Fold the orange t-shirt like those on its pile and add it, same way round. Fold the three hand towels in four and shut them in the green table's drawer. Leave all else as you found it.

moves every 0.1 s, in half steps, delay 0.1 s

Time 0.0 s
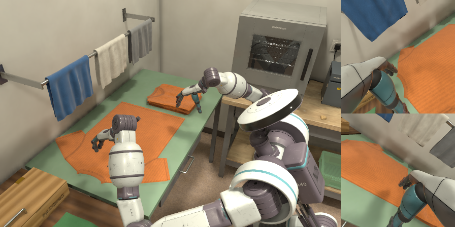C534 R528736610500600500411500546119t521486652i530630654m506630655e647736634 L429735509500600500589500455119t521513652i530370654m506370654e473752410

hold
R503498514500508500500
R508496538500522500500
R510494554500534500500
R511494557500536500500
R510494559500536500500
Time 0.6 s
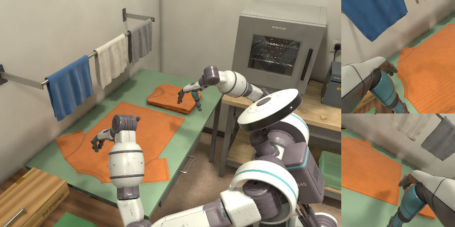C534 R530735618500600499420500561119t521486652i530630654m506630655e648735634 L429735509500600500589500455119t521513652i530370654m506370654e473752410

R510494559502534501500
R511494557503534499500
R513494557503536499500
R511494557501536498500e494488504
R511494557500536500500e500478504
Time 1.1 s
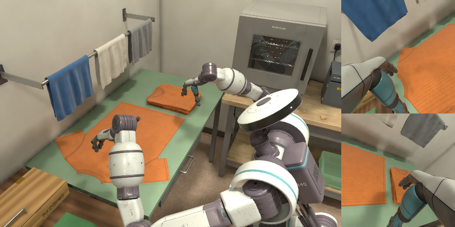C534 R533734634500600499444500583119t521486652i530630654m506630655e648733634 L429735509500600500589500455119t521513652i530370654m506370654e473752410

R511494557502534501500e498480504
R511494557503534499500e496476505
R510494559501534498500e491476505
R510494559503536499500e491474505
R511494557502536501500e490476504
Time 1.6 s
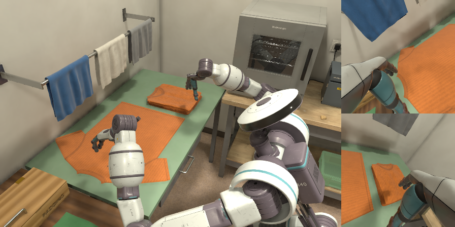C534 R536732649500600499473501596119t521486652i530630654m506630655e647727635 L429735509500600500589500455119t521513652i530370654m506370654e473752410

R511492557502534501500e494476504
R508496543502524501500e490482502
R503498519501512498500e495490502
hold
hold
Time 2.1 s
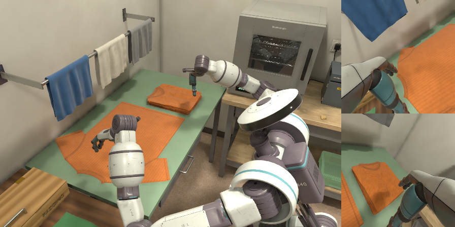C534 R538731659500600499495501600119t521486652i530630654m506630655e645722636 L429735509500600500589500455119t521513652i530370654m506370654e473752410

R499502497502498501500 L504500500
R493510495502490501500t500503501i500497501m500496500 L521508502t500497501i500503501m500504500e500494485
R487518490500482500500t500507501i500493501m500493500 L540516504t500493501i500507501m500507500e500486470
R482522486500478500500t500510501i500490501m500490500 L550518506500502500500t500490501i500510501m500510500e498480464
R482522486500478500500t500511500i500490500m500489500 L550520504t500489500i500510500m500511500e498482469
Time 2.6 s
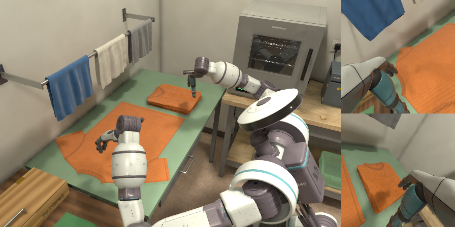C534 R536733658500600500486500599112t521492653i530624655m506625654e646722636 L434737509499600500589501455112t522508653i530376655m506375654e473750407

R482524486499478502500t500510500i500490500m500489500 L550520506501502498500t500490500i500510500m500511500e500492478
R481522488499476502500t500510500i500490500m500489500 L550518506t500490500i500510500m500511500e502490481
R481522488499476502500t500510500i500490500m500489500 L550518506501502498500t500490500i500510500m500511500e500486480
R482522486500478500500t500511500i500490500m500489500 L550520504t500489500i500510500m500511500e501494487
R482522486500478500500t500512500i500489500m500489500 L550520506t500489500i500511500m500511500e502504494
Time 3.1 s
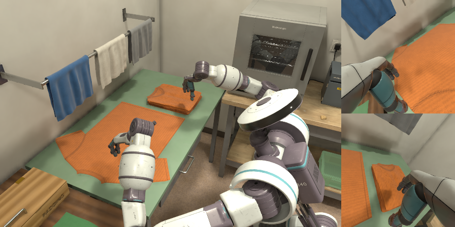C534 R531739654500600500467500594082t522506653i530609655m506609654e649723636 L447741511499600500589501454082t522494653i530391655m506391654e473747400

R481522488499478502500t500511500i500489500m500489500 L550520506500502500500t500489500i500511500m500511500e501494494
R481524488499478502500t500510500i500489500m500489500 L550520506t500490500i500511500m500511500e497484488
R482524486499478502500t500509500i500494500m500490500 L550518506499502497500t500491500i500506500m500510500e497490492
R482522486499478502500t500508500i500494500m500495500 L550518506499502497500t500492500i500506500m500505500e500502500
R481522488499476502500t500502500i500495500m500497500 L550518506t500499500m500501500e498494499
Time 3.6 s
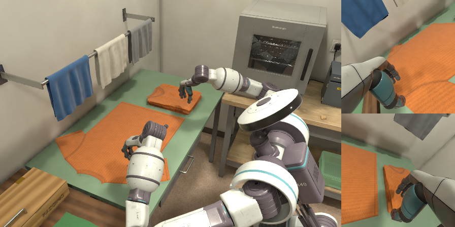C534 R526745651500600500449500586049t521522653i530593655m506592655e650724635 L460747512499600500588501453049t522478653i530407655m506408655e472745398

R481524488500476500500t500503500 L550520506500502500500t501489498i500512498m500505499e496484494
R482522486500478500500t500501500m500498500 L548520505t500499500i500502500m500501500e496490498
R482522486499478502500t500507499i500495499m500497499 L548520505501502498500t500498500i500502500m500501500e499502506
R481524488499478502500t499500500i500500499m500499500 L550520506t499503501i500496501e498496506
R483524488500478500500t500499500i500501500m500501500 L548522505e496482500
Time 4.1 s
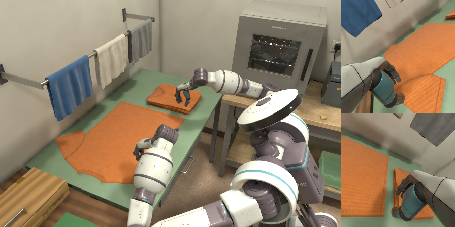C534 R521752647500600500430500572037t522529653i530586654m506587654e651725635 L474752514499600500587501451038t522471653i530414655m506412654e472744398

R483524488500478500500t500498500 L546524504498502499500i500498500e497490503
R483528488499478502500m500501500 L542528505
R483532488499478502500 L537534505
R485538489499478502500 L535538504
R485540489500476500500 L532540503
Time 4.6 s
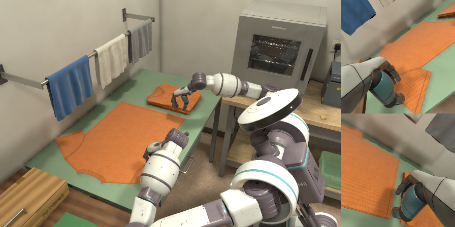C534 R516759644500600500417500556040t521528653i530588655m506589654e651727635 L486760515500600500587500450040t521473653i530412655m506412654e472744400

R487544490500476500500 L530542502
R487546490499480502500 L527542503
R493530495499488502500 L516528503
hold
R500500500
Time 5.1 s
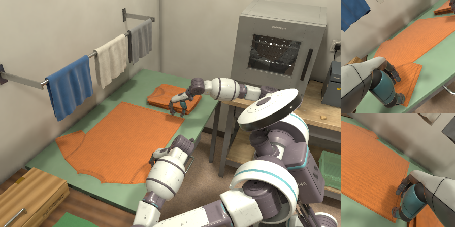C534 R513769642500600500409500541040t521528653i530588655m506589654e651730634 L492769516500600500587500450040t521473653i530412655m506412654e474751401

hold
R500504500 L500502500
R504514502 L500514500e501500494
R507526503 L500526500
R507528503 L500528500
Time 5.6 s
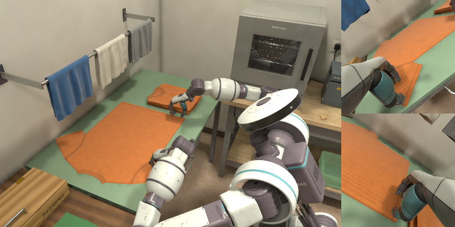C534 R514771642500600500409500541040t521528653i530588655m506589654e652730634 L492771516500600500587500450040t521473653i530412655m506412654e474751401

R506522502 L502524501
R504518502 L500518500
R504512502 L500512500
R501508503 L500510500
R501506503 L500508500
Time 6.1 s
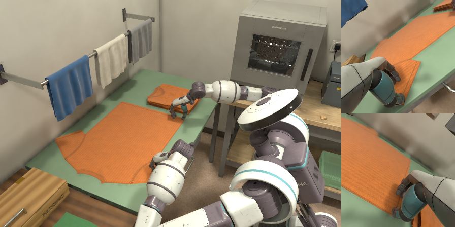C534 R515776642500600500409500541040t521528653i530588655m506589654e654730634 L492776516500600500587500450040t521473653i530412655m506412654e475754399

R502506501
hold
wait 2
R500504500 L500504500502500501500t500499500
R500506500501500503500 L500504500503500503500
hold
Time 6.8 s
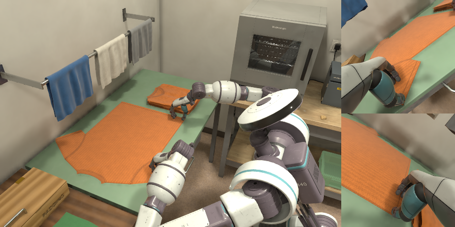C534 R515777643500600500409499541040t521528653i530588655m506589654e654730634 L492776516500600500587500450040t521473653i530412655m506412654e476754399

hold
Rt500500501
hold
Ri500498500m500499501 Lt500497500i500502500m500501500
R497506501t500504500i500495500m500495500 L497504501t500494500i500505500m500505500
R495506502t500506500i500494500 L495504502i500505500
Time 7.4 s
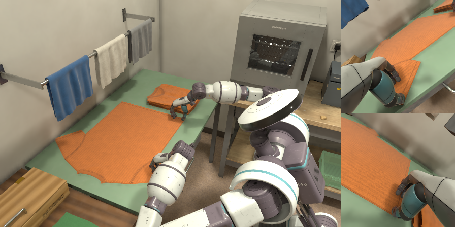C534 R515777643499600501409498541039t521528654i530588655m506588654e655730633 L492776516499600501587502450040t521472653i530412655m506412654e476754399

R494506504i500494500m500494500 L494506504t500495500i500505500m500505500
R494506504t500505500i500494500m500495500 L494504504t500495500i500505500m500505500
R495506502t500505500i500494500m500495500 L494504504i500505500m500505500
R495506502t500505500i500494500m500495500 Lt501495500i500506500m500505500
R492506503t500505500i500493500m500495500 L495504502t500495500i500506500m500505500
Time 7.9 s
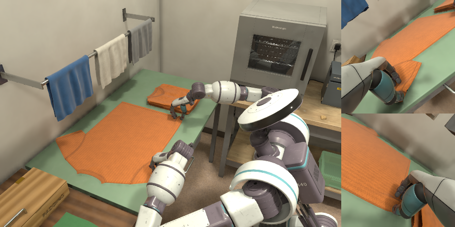C534 R514777643499600501409498541023t521535654i530578655m506580655e654731634 L491776517499600501587502450023t521465653i530421655m506421654e476754399

Rt500506500i500493500m500495500 L494504504t500495500i500506500m500505500
R494506504t500506500i500493500m500495500 L494504504t500495500i500506500m500505500
R494506504t500506500i500492499m500495500 L494504504t500495500i500506500m500505500
R495506502t500506500i500492499m500495500 L494504504t500494500i500507500m500505500
R495506502t500506500i500493500m500495500 L495504502t500494500i500507500m500505500
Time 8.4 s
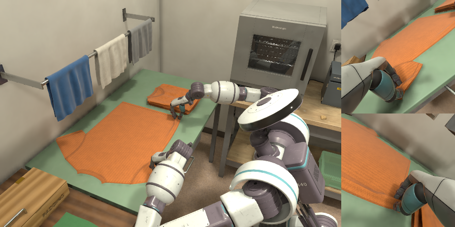C534 R513777644498600501409498541007t521543654i530568655m506572655e652732634 L489776517498600501587502450008t521458654i530430655m506429655e476754399

R494506504t501507499i500494499m500495499 L495504502t501494500i500507499m500505500
R494506504t501508499i500494499m500494500 L495504502t501494500i500507499m500505500
Rt501503499m500495500 L497504503t500493500m500505500
R497506501i500498499m500494500 Lt500498499m500506500
Rt501511497i499494498m500497498 L499506502t501488496i500508497m500503498
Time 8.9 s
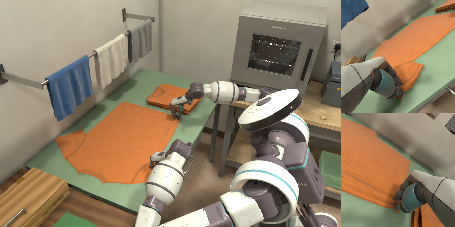C534 R512777644498600501409498541000t521545655i530564655m506566655e651733634 L489776518498600501587502450000t521454655i530434656m506435655e475754399

Rt502525492i499485494m500493496 Lt503474491i499518493m500507496
Rt504538485i498477490m501490494 Lt505461484i498525489m501510494
Rt505541481i498474487m501488493 Lt505458481i497528487m501511494
Rt505540482m501489494
hold
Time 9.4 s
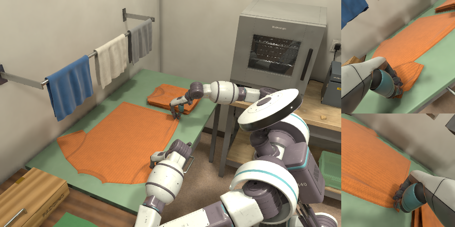C534 R512777644498600501409498541000t521548654i531564655m506562653e651733634 L489776518498600501587502450000t521452654i531435656m506437654e475754399

hold
Ri497473487
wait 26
R499504502 L497500501
R497496503499500497500 L492478503499500497500e491482507
R495486502498500495500 L486454507498500495500e484468517
R492480503496500494500 L478438510496500494500
R492478503497500492500 L476438511496500494500
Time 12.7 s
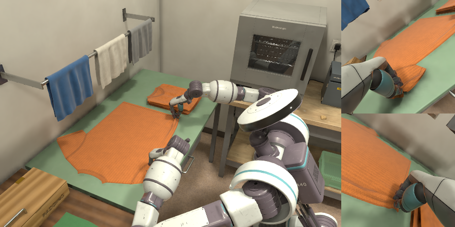C534 R511775644501600500409501541000t521549654i531565655m506562653e649733634 L487770519501600500587499450000t520452654i531435656m506437654e474751401

R491476505497500492500 L472440514496500494500e482454523
R491478505499500493500 L468442515496498494500e477430514
R489478506499500493500 L465442516497498492500e480434516
R490480504497500492500 L462446517497500492500e486450518
R487482505497500492500 L457452519496500494500e486442513
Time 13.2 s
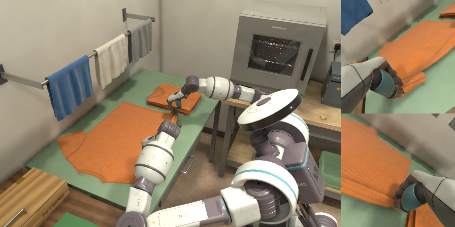C534 R509769646507600497409508541000t521549654i531565656m506562653e642734635 L479754523507600496587492451000t520452654i531435656m506437654e469737406

R487484505497500492500 L454454522496498494500e486438513
R486484507498500495500 L451456523497498492500e490454518
R486484507498500495500 L451460523499500493500
R484486506497500492500 L449466524498500495500
R484488506497500492500 L446472525498498495500
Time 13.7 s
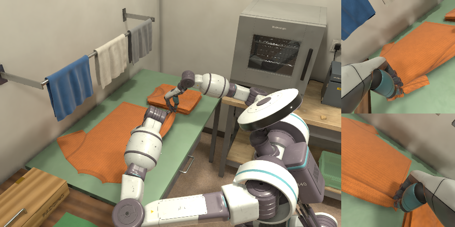C534 R506765647513599494410515541000t521549654i531565656m506562653e634734635 L466743528514599493586485452000t520452654i531435656m506437654e466725411

R483492508499500493500 L443478526496498494500
R483492508499500493500 L443482526496500494500
R484494506497500492500 L443486526498500495500e496480529
R484494506498500495500 L447490523498500495500
R490498504500500496500 L468496515
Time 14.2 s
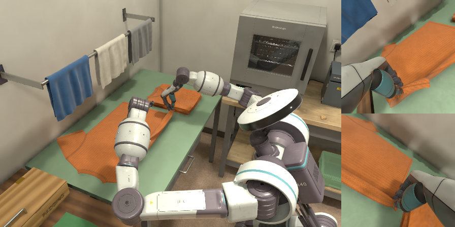C534 R502763649520598491411522540000t521549654i531565656m506562653e625734635 L452737535520597490585477453000t520452654i531435656m506437654e465720419

L489498506
R500500500500500500500
hold
hold
R500500500
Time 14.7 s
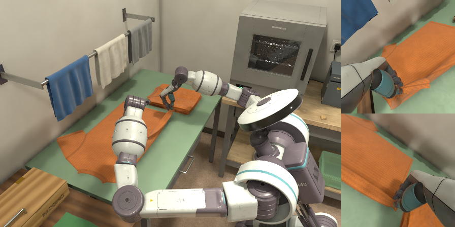C534 R501762649521597491411523540000t521549654i531565656m506562653e622734635 L449737536521597489585477453000t520452654i531435656m506437654e464719422

hold
hold
hold
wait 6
R494500504499500497500 L476502511499498497500
R487500505496500494500 L451504523496498494500
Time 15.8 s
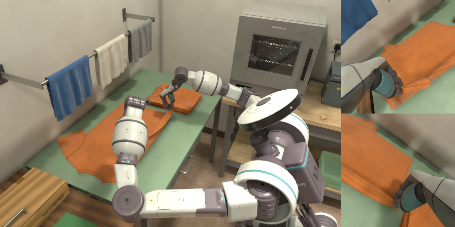C534 R501762649521597491411523540000t521549654i531565656m506562653e622734635 L449737536520597489585477453000t520452654i531435656m506437654e464719422

R482502507497500492500 L440508529496500494500
R482504507497500492500 L440514529496500494500
R484504506499500493500 L443518526496498494500
R486504507499500493500 L447522523498498495500e502494536
R486508507498500495500 L449528524498500495500e503496534
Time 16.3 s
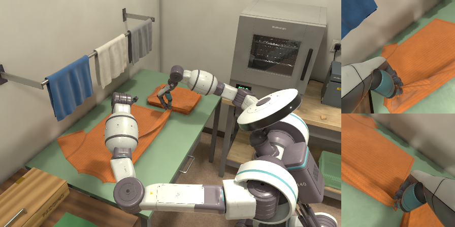C534 R497763651527596488413530539000t521549654i531565656m506562653e614734634 L435740542527595486584470455000t520452654i531435656m506437654e465718432

R484508506498500495500 L449532524498500495500
R486512507497500492500 L453540524496500494500
R486510507497500492500 L454542522497498497500
R487514505499500493500 L457546519497498497500
R487514505498500495500 L460548518498500495500
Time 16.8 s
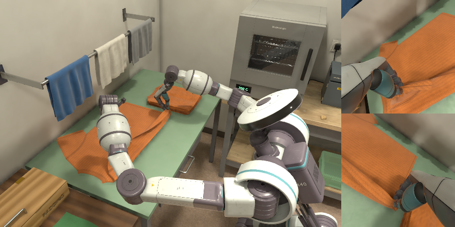C534 R494765652533593485415536538000t521549654i531565656m506562653e606734632 L422748548533593483582463457000t520452654i531435656m506437654e466718442

R490514504498500495500 L464550517496500494500
R491514505497500492500 L467554516495498496500
R491516505497500492500 L472556514497498497500
R492518503499500493500 L474558511498500495500e510510533
R493518501499500493500 L478558510498500495500e510508533
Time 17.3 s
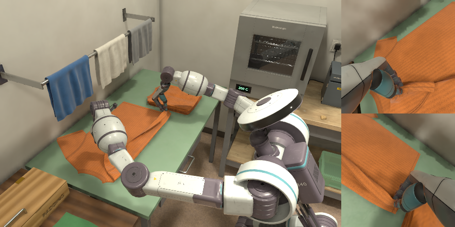C534 R491769654539590482418543537000t521549654i531565656m506562653e599734630 L413762552539590480580457459000t520452654i531435656m506437654e469721454

R495516502498500495500 L482554507497500497500
R497510501497500497500 L491536505
R499504502
hold
hold
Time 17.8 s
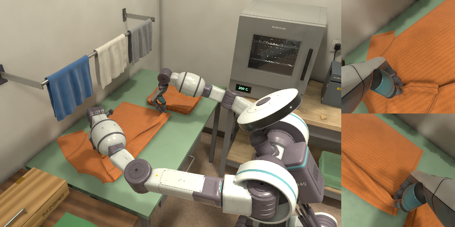C534 R490773654543588480420547536000t521549654i531565656m506562653e596734629 L409773554542588479579453460000t520452654i531435656m506437654e471723460

L500502500
hold
hold
hold
Rt505537482i497473487 L500498500t506460482
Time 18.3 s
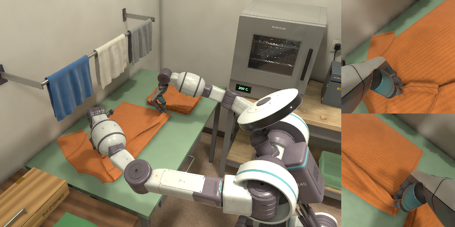C534 R490773654543588480419547536000t521549654i531565656m506562653e596734629 L409773554541589479579454459000t520452654i531435656m506437654e471723460

Rt503524489i498483493m501499498 Lt504473488i498516493m501503496
Rt501500497i499507500m500514501 Lt502498497i499493500m500488500
Rt500482500i499518500m500517501 Lt501517499i499482499m500482500
Rt500479500i499521499m500522501 Lt501521500i498479500m500483501
Rt500481501i499517499 Lt500520501i499482499m500486501
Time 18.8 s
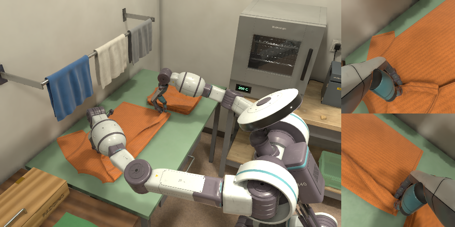C534 R490772654543588480419547536014t522541653i530576656m506576654e596734629 L409772554541589479579454459014t522458653i531425655m506423654e471723460

Rt500493500i500507499 Lt500508500i499493499
Ri500501500m500502501 Lt500501500m500496500
Li500501500
hold
Rm500499500
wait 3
R500498500
R497494501501500503500 L499494502501500503500
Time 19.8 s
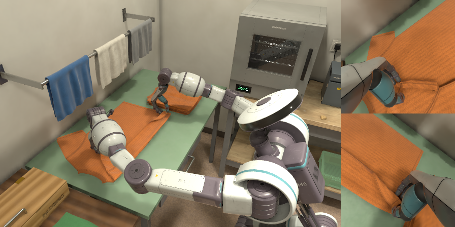C534 R490772654542588481419547536037t521529653i530586655m506586655e596734629 L409772554541589479579454460037t522470653i530414654m506413654e471723460

R495486502503500508500 L497486501504500506500
R494478504506500511500 L496478500506500511500
R493472506508500517500 L496472500508498517500
R490468504509500519500 L497468503509500519500
R489466506508500521500 L495466502509500519500
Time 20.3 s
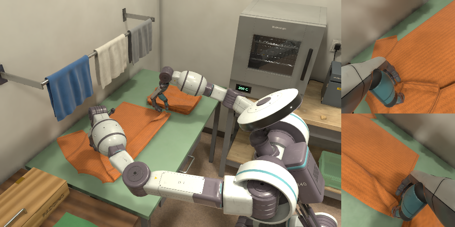C534 R488768655535592484416539538037t521529653i530586655m506586655e599733630 L408768555534592483582462458037t522470653i530414654m506413654e469723455

R488464508508500521500 L494464504511500520500
R488464508508500521500 L494464504511500520500
R490468504508500521500 L495468502510500517500
R491472505507500518500 L495472502509500515500
R495484502504500510500 L497484501505500509500
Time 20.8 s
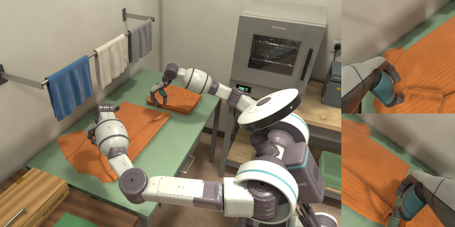C534 R484759657517598492411519541037t521529653i530586655m506586655e606733632 L406759556517598491588481456037t522470653i530414654m506413654e467723446

R497494501 L497494501503500503500e497494492
hold
hold
R509512495502500505500 L519508486503508503500
R518524488504500510500 L538516473505516509500
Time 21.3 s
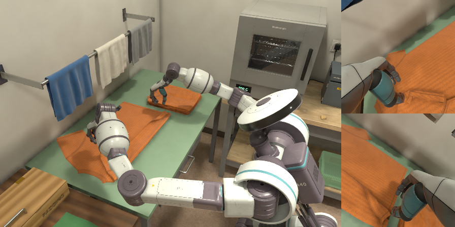C534 R483757657513599494410514541037t521529653i530586655m506586655e607733633 L405757556512599494588486455037t522470653i530414654m506413654e466722443

R523532486505500513500 L548522464505520509500
R521530485505500513500 L548518464506522507500
R518534488503500512500 L545524465506520507500e502524425
R515536491504500510500 L542526468506520507500
R511536494 L538532473506518507500
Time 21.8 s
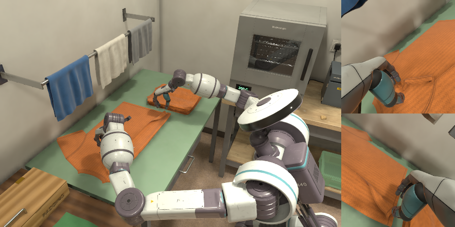C534 R488764654502600499409502541037t521529653i530586655m506586655e621737634 L416762548503600497580496440037t522470653i530414654m506413654e466730425

R509538495501500503500 L532540477505516504500
R503538497 L520552483504514502500
R500538500499500502500 L510554491502510501500
R491524505 L498536506
R483510510 L484514517
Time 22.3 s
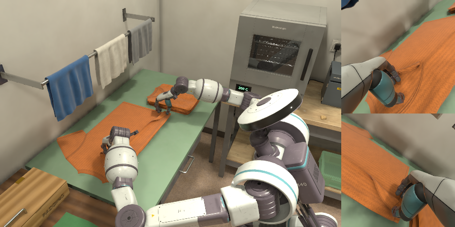C534 R489774653499600501409498541037t521529653i530586655m506586655e626740633 L423773543498600501571502430037t522470653i530414654m506413654e468737413

R476500511 L477500523e496492524
R475500509 L477500523e495490526
R476500510 L475498522
R477498512502500501500 L477498523
R476498511 L476498525
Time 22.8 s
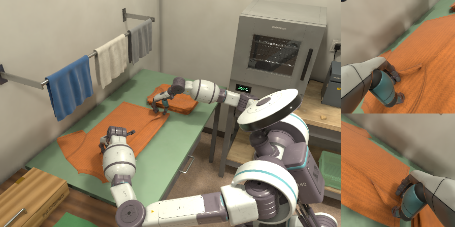C534 R484775656499600500409499541037t521529653i530586655m506586655e620742633 L418775548499600501571501430037t522470653i530414654m506413654e467737419

R476500510 L476500525
R476500510 L477500523
R476500510 L477500523
R477500512 L477500523
R476500511 L477500523
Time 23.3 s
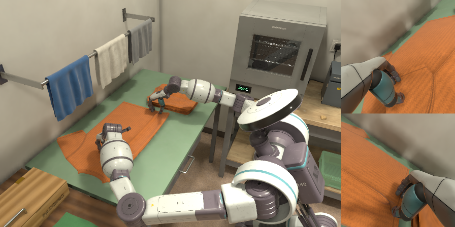C534 R478775659498600500409498541037t521529653i530586655m506586655e613742632 L411775554499600501571501430037t522470653i530414654m506413654e467736427

R476502510 L477500523
R476500510 L476500525
R476500511 L477500523e501490529
R476500511 L477500523e501488529
R478500510 L475498522
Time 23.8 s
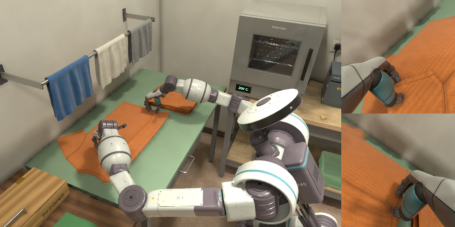C534 R471775662498600500409498541037t521529653i530586655m506586655e606742630 L405775561499600501571501430037t522470653i530414654m506413654e467735436

R476496510 L477496523
R480484511 L479484519502500501500
R483468510 L479470513
R481454509 L476454511
R478448510 L473450512
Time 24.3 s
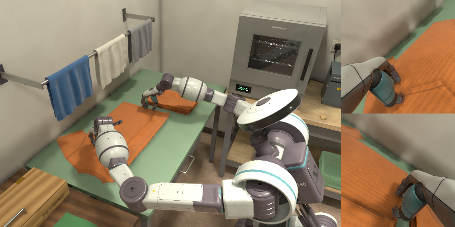C534 R466772665499600500409498541037t521529653i530586655m506586655e599741629 L399772566499600501571502429037t522470653i530414654m506413654e468732444

R486466507 L483466510
hold
hold
hold
R499502502 L496502494504492506500
